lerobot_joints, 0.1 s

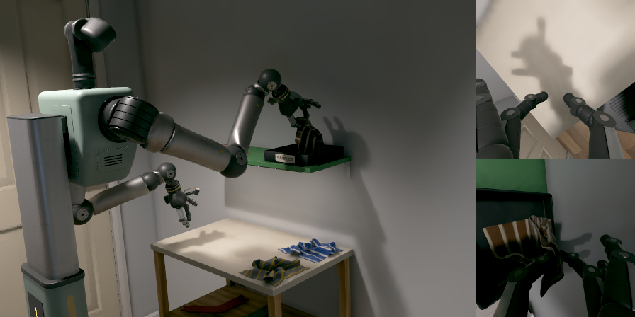R joints 57 8 -18 88 64 -102 -48, 763 -247 496, 72 0 -69, 69 2 72, 0, tips 0 -8 145, 23 78 145, 0 10 148, -23 78 145. L joints -1 4 -10 111 0 -89 52, 520 188 103, 34 0 -94, -71 -65 -26, 25, tips 0 22 145, 23 -103 129, 0 -20 147, -23 -103 129. Torso joints 846. Base. Camera -614 -1416 701, 66 73 -18, 74 -67 -6
{"right_j1.pos": 56.8, "right_j2.pos": 7.8, "right_j3.pos": -18.2, "right_j4.pos": 87.8, "right_j5.pos": 63.6, "right_j6.pos": -102.0, "right_j7.pos": -47.7, "right_grip.pos": 0, "right_thumb_x.pos": 0.0, "right_thumb_y.pos": -7.7, "right_thumb_z.pos": 145.1, "right_index_x.pos": 23.0, "right_index_y.pos": 77.5, "right_index_z.pos": 145.1, "right_middle_x.pos": 0.0, "right_middle_y.pos": 9.7, "right_middle_z.pos": 147.7, "right_ring_x.pos": -23.0, "right_ring_y.pos": 77.7, "right_ring_z.pos": 145.4, "left_j1.pos": -1.2, "left_j2.pos": 4.1, "left_j3.pos": -10.0, "left_j4.pos": 111.2, "left_j5.pos": -0.1, "left_j6.pos": -89.5, "left_j7.pos": 51.6, "left_grip.pos": 20, "left_thumb_x.pos": 0.0, "left_thumb_y.pos": 22.1, "left_thumb_z.pos": 144.8, "left_index_x.pos": 23.0, "left_index_y.pos": -102.7, "left_index_z.pos": 129.2, "left_middle_x.pos": 0.0, "left_middle_y.pos": -20.3, "left_middle_z.pos": 146.6, "left_ring_x.pos": -23.0, "left_ring_y.pos": -102.6, "left_ring_z.pos": 129.2, "t1.pos": 846.4, "forward.pos": 0.0, "left.pos": 0.0, "turn_left.pos": 0.0}

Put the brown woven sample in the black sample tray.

{"right_j1.pos": 57.6, "right_j2.pos": 5.0, "right_j3.pos": -14.6, "right_j4.pos": 83.4, "right_j5.pos": 62.2, "right_j6.pos": -99.1, "right_j7.pos": -50.0, "right_grip.pos": 0, "right_thumb_x.pos": 0.0, "right_thumb_y.pos": 12.6, "right_thumb_z.pos": 133.6, "right_index_x.pos": 23.0, "right_index_y.pos": 77.9, "right_index_z.pos": 145.0, "right_middle_x.pos": 0.0, "right_middle_y.pos": -25.5, "right_middle_z.pos": 126.9, "right_ring_x.pos": -23.0, "right_ring_y.pos": 77.6, "right_ring_z.pos": 145.4, "left_j1.pos": -1.2, "left_j2.pos": 4.1, "left_j3.pos": -10.0, "left_j4.pos": 111.2, "left_j5.pos": -0.1, "left_j6.pos": -89.5, "left_j7.pos": 51.5, "left_grip.pos": 19, "left_thumb_x.pos": 0.0, "left_thumb_y.pos": 22.7, "left_thumb_z.pos": 145.5, "left_index_x.pos": 23.0, "left_index_y.pos": -102.8, "left_index_z.pos": 129.2, "left_middle_x.pos": 0.0, "left_middle_y.pos": -19.9, "left_middle_z.pos": 146.5, "left_ring_x.pos": -23.0, "left_ring_y.pos": -103.1, "left_ring_z.pos": 128.7, "t1.pos": 846.4, "forward.pos": 0.0, "left.pos": 0.0, "turn_left.pos": 0.0}
